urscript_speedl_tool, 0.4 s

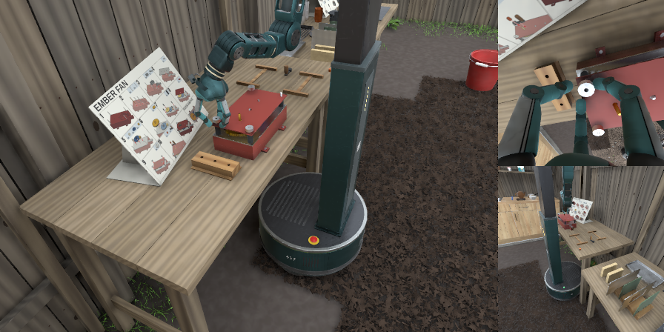R -142 604 959, 0 100 0, 96 0 29, 35, tips 0 -24 152, 26 15 154, -20 12 153. Base. Camera 1543, -4 64 77, 100 6 0

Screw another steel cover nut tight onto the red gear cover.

speedl(in_tool([0.040, -0.054, 0.000, 0.00, 0.00, 0.00]), a=5)
rq_move(202)
set_thumb([0.000, 0.000, 0.000])
set_index([0.000, 0.000, 0.000])
set_middle([0.000, 0.000, 0.000])
set_base([-0.001, 0.000, 0.003])
